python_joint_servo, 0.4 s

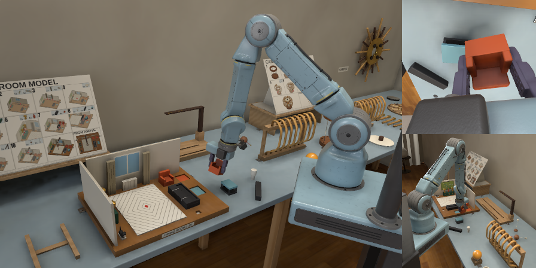R joints 6 45 4 131 -34 -2 -44, 455 -8 73, 10 5 -99, 96 -27 8, 45. Torso joints 587. Base. Camera 176 1079 702, 30 -87 -40, -93 -35 7
arm.servo_j([0.102, 0.791, 0.065, 2.278, -0.586, -0.026, -0.760])
arm.gripper.move(0.045)
torso.move(0.587)
base.move(0.000, 0.000, 0.000)

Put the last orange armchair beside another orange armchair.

arm.servo_j([0.134, 0.839, 0.142, 2.083, -0.939, 0.141, -1.139])
arm.gripper.move(0.036)
